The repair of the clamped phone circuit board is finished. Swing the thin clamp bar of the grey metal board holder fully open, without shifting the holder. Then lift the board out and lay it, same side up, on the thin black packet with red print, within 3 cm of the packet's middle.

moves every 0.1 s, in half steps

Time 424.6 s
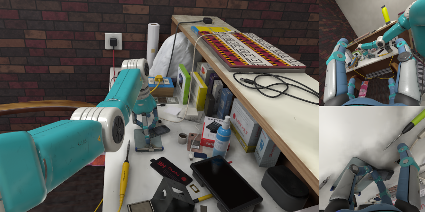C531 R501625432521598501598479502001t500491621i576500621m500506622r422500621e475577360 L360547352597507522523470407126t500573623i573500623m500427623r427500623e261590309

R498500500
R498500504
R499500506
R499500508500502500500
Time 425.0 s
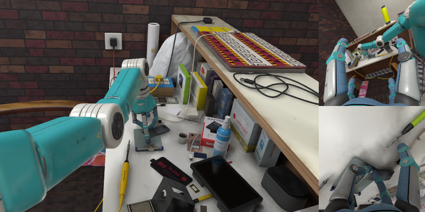C531 R500625432521598500598479501001t500491621i576500621m500506622r423500621e474575361 L360547351597507522523471407126t500573623i573500623m500427623r427500623e261590309

R499500508
R499500506
hold
hold
hold
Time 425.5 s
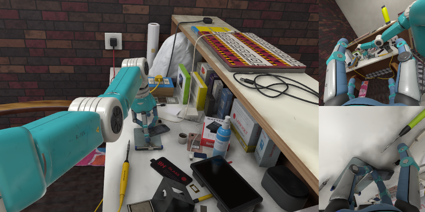C531 R500625433521598500598479501001t500491621i576500621m500506622r423500622e474572363 L360547351597507522523470407126t500573623i573500623m500427623r427500623e261590309

hold
R500500502
R500498504
R500498504500498500500
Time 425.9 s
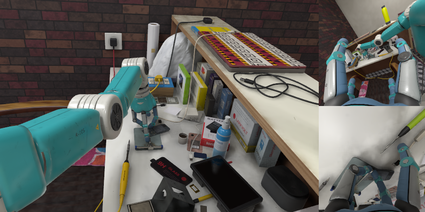C531 R500625434521598500598479501001t500491621i576500621m500506622r423500622e473571363 L360547351597507522523470407126t500573623i573500623m500427623r427500623e261590309

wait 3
Rt500512492m500480486
R500496500t500501500m500499500r501500500
Rt500499500m500501500r500500501
Rt500498500m500502500r499500500
R498496498502500500500
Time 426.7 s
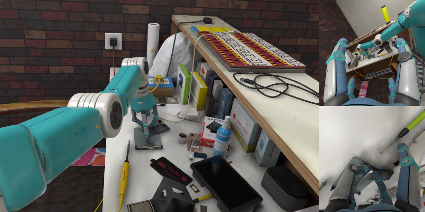C531 R500624434521598500598479501006t500489621i576500621m500508623r422500621e473570363 L360547352597507522523470407126t500573623i573500623m500427623r427500623e261590309

R497494496m500500499r502500500
Rr504500501
Rt500502500r503500501
Rt500503500r496500497
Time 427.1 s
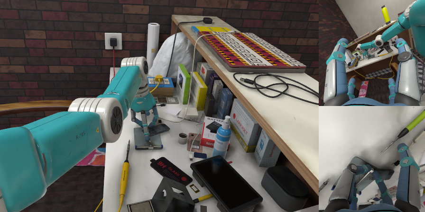C531 R500624434521598501598479501008t500489621i576500621m500510623r429500625e474573363 L360547352597507522523470407126t500573623i573500623m500427623r427500623e261590309

Rm500497498r494500496
R500496498502498500500r493500495
Rr493500495
Rt500501499m500497498r493500495
